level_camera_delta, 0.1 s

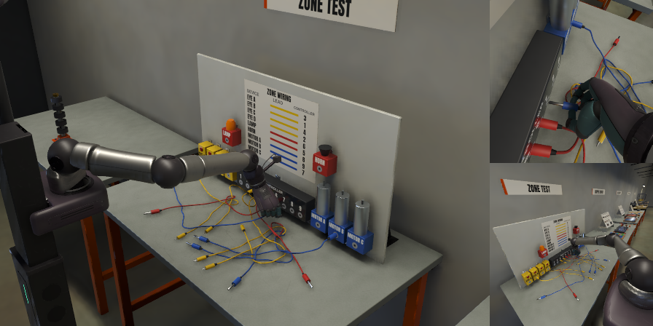R 83 1026 1640, 11 90 42, 47 32 -82, 3, tips 14 34 106, 18 58 108, 6 45 62, -10 44 56, -22 42 51. Base. Camera 1077, -1 45 89, 100 2 0

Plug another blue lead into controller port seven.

R504500503500500500497t503510495i502488493m500500500r500500500l501500500 B500500500
